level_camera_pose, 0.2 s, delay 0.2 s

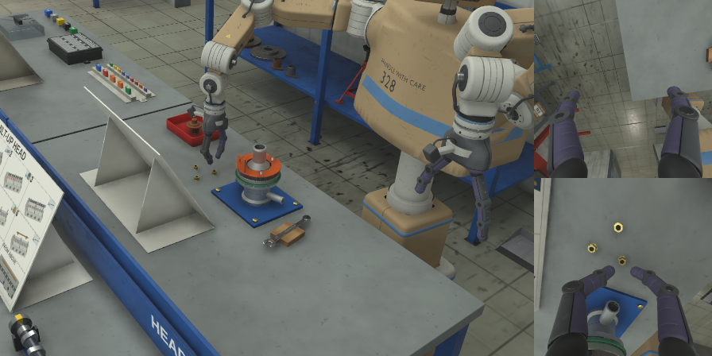R -96 902 1532, 1 100 1, 50 -1 87, 22, tips 0 -20 146, 0 19 147. L 349 578 852, 0 100 0, -50 0 87, 126, tips 0 75 146, 0 -74 147. Base. Camera 961, 3 53 85, 100 -6 0
R476726633501600501550499587022t500500500i500500500 L587645463500600500450500587126t500500500i500500500 B500500500

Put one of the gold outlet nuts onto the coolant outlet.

R476729633500600500550500587023
